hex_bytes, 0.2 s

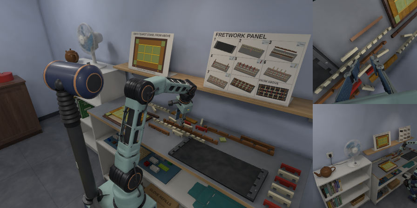R 118 619 1034, -12 92 37, -41 -38 83, 40. Base. Camera 694, -2 43 90, 100 4 0

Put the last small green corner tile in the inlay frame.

68563B7697FD7B75B7B4D800800800
